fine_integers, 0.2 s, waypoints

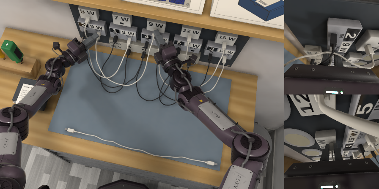R 744 1 276, 82 57 0, -1 0 -100, 13. L 741 252 175, 82 -57 0, 0 0 100, 13. Base. Camera 148 -69 1202, 35 7 -93, 21 -98 0
74401,55,27614,-14380,7545,-7429,1276,74076,25217,17487,14379,7459,7501,1276,0,0,0

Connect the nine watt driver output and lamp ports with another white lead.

74301,9,27572,-14404,7565,-7431,0,74045,25245,17423,14381,7478,7478,0,-38,-3,1
